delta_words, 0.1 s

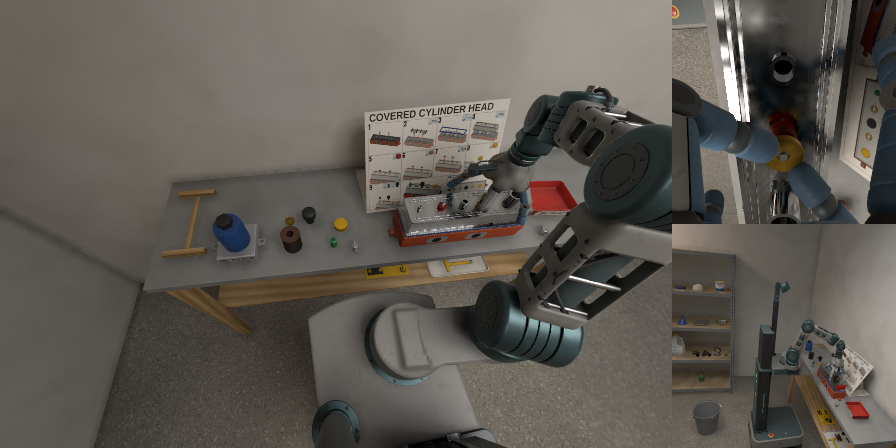R 407 567 428, 0 100 1, 62 -1 79, 18, tips 0 -19 127, 97 0 155, 0 19 128, -98 0 155. Base. Head -10 58. Camera 697, 0 85 53, 100 0 0

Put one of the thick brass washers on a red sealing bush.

R down 10 tipaway 0 close 15t500502499i500500500m500497496r500500500 B500500500
